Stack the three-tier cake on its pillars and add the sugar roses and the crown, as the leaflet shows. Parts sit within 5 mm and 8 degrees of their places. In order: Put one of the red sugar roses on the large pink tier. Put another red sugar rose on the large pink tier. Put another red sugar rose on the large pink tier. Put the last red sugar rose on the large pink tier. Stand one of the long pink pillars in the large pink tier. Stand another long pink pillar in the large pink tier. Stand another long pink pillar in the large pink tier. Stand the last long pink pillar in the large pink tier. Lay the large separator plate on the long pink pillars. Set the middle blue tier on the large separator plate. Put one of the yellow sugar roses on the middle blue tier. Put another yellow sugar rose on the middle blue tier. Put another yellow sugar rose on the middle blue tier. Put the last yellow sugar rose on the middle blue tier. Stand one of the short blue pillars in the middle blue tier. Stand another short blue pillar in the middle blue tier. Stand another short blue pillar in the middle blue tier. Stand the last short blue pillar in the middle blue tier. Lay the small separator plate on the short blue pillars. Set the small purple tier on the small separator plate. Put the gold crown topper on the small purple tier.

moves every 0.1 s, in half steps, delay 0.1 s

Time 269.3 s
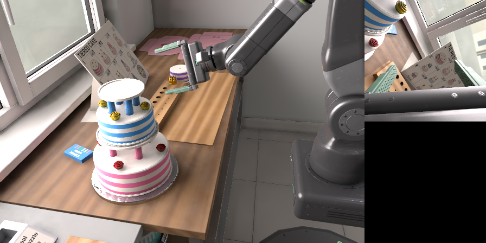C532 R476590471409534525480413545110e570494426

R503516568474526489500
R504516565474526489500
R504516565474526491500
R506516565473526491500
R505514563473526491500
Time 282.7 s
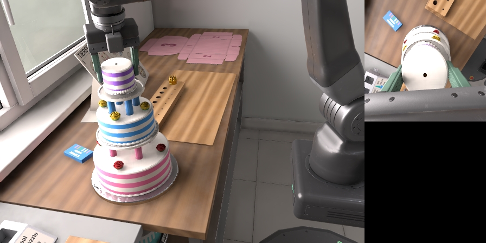C532 R454575429494598517595500532074e548501413

R502506501
R502502501
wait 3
R502500501500500500530
hold
hold
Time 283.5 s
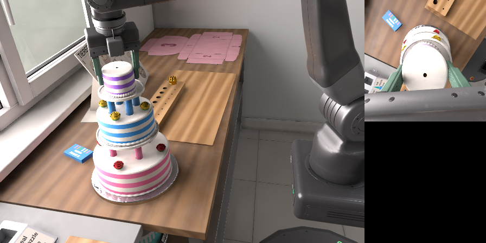C532 R454576429494598517595500532074e548501413

hold
hold
hold
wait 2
R502478499
R502454499
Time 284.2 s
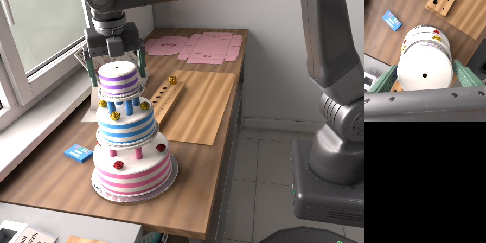C532 R454576429495598517595500532104e548501413

R502438501500498500500
R504436507500496500500
R508450529500494500500
R513470554501492502500
R517496582501488502500
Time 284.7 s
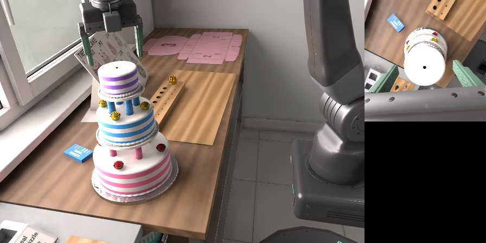C532 R454563431494598516594500534104e550500414

R522516600503484503500
R524530606503482503500
R523532604503482503500
R521534602503480503500
R522536600503480503500
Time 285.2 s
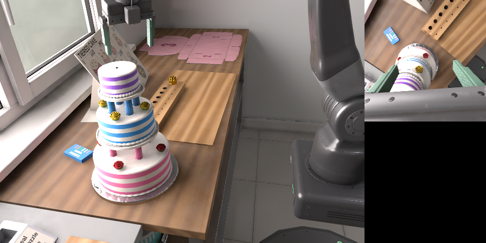C532 R459567457489598517588502548104e554499422

R522538600503480503500
R520538600505478503500
R520540600505476503500
R522540600503476503500
R522540598503478503500
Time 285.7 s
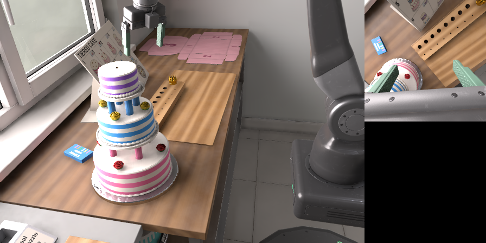C532 R465579487482597516575502567104e553500434

R522542598503478503500
R522542598505476503500
R520542598505476503500
R519544596503476503500
R520546594503478503500
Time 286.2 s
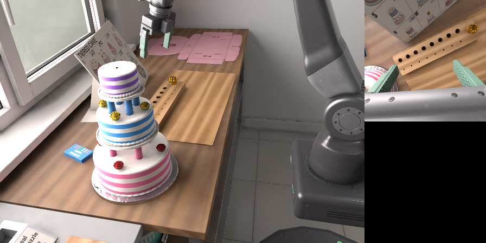C532 R469590511477596514560502580104e549504445

R520546594503478503500
R520546594505478503500
R520550592505478505500
R519552590503480503500
R519556588503482503500
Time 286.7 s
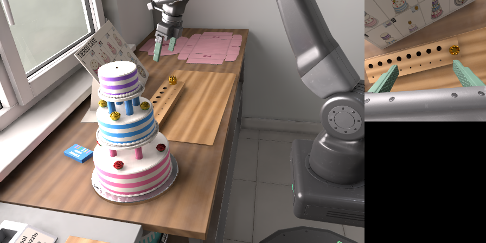C532 R474603537471595511542502591104e544514462

R518562584503482503500
R516572572503484503500
R513578559502486501500
R508570535502488501500
R503554512502492501500
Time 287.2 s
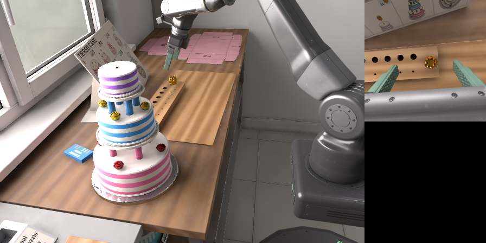C532 R479622559468594508526501596104e540529480

R504526499
hold
R501498498
hold
hold
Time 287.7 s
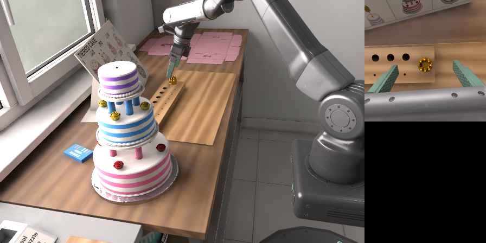C532 R479629561467594508523500597104e539532483

hold
R501496496
hold
R499496496
hold
R501498498
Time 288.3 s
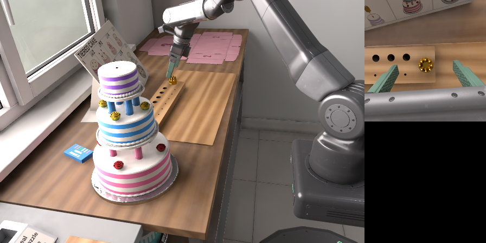C532 R479629560467594508523500597104e539532483

hold
R501508498500500500460
R501526498501500502460
R501540498501500502460
R504544499500500500500
R501538498500500500460
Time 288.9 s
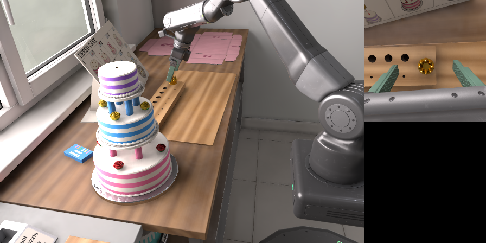C532 R479636560466594508523500597083e538535485

R501528498500500500476
R501512498
R501502498
hold
hold
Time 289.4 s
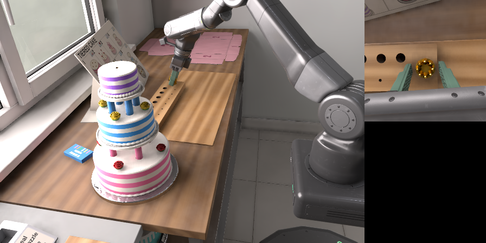C532 R479641560467594507523500597048e537537486

hold
hold
R502498499500500500483
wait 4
R501498498500500500495
hold
hold
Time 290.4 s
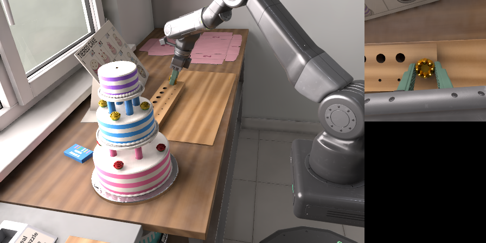C532 R479641560467594507523501597035e537537486

R501476498
R501454496
R499430488
R495418476
R492416450
R488422429
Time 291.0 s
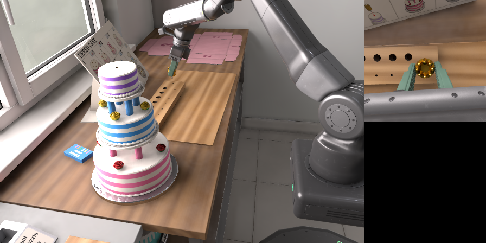C532 R478626557467594508523500597035e540527479

R486430413
R484434409500498500500
R484436407
R484438407500498500500
R484440407
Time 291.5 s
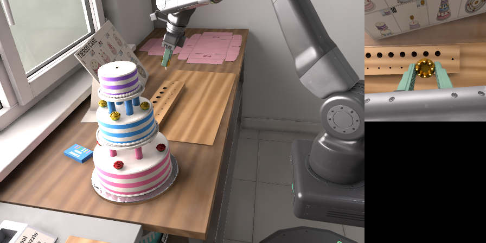C532 R474608534466594508522500597035e545512460

R483442405
R483442405
R483442405500498500500
R483442405
R483442405500498500500
